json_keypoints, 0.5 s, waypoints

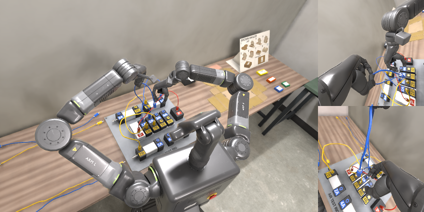R 433 -53 1096, -29 6 -96, 77 61 -19, 30, tips 15 24 124, 24 69 125, 6 70 125, -10 40 66, -22 39 60. L 448 57 1243, 14 -12 -98, -76 62 -19, 0, tips 18 -39 107, 20 -52 109, 7 -45 63, -10 -43 56, -22 -42 51. Base. Camera -171 291 1863, 56 -32 -76, -39 -92 10
{"right": {"points": [467.5, -60.3, 1210.7, 413.6, -68.7, 1100.9, 452.5, -38.0, 1091.1], "thumb": [14.9, 24.0, 123.9], "index": [23.7, 69.2, 125.4], "middle": [6.2, 69.8, 125.3], "ring": [-10.1, 40.4, 65.9], "little": [-21.6, 38.7, 59.9]}, "left": {"points": [430.1, 70.8, 1361.2, 439.9, 62.7, 1241.4, 455.2, 50.3, 1245.2], "thumb": [17.7, -38.7, 106.9], "index": [19.7, -52.0, 108.8], "middle": [6.7, -45.0, 62.6], "ring": [-10.2, -43.2, 56.0], "little": [-22.0, -41.7, 51.1]}, "base": [0.0, 0.0, 0.000]}

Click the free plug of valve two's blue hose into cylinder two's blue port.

{"right": {"points": [467.1, -60.7, 1209.8, 412.6, -69.6, 1100.2, 452.6, -38.0, 1090.0], "thumb": [15.0, 23.8, 123.9], "index": [23.6, 69.5, 125.4], "middle": [6.3, 70.0, 125.5], "little": [-21.3, 38.6, 60.0]}, "left": {"points": [429.8, 71.3, 1361.3, 440.0, 62.6, 1241.6, 455.2, 50.2, 1245.5], "thumb": [18.1, -47.0, 102.4], "index": [20.9, -43.3, 103.1], "middle": [6.7, -44.7, 63.2], "ring": [-10.6, -42.6, 55.9], "little": [-21.6, -41.7, 51.1]}, "base": [0.0, -0.1, 0.000]}
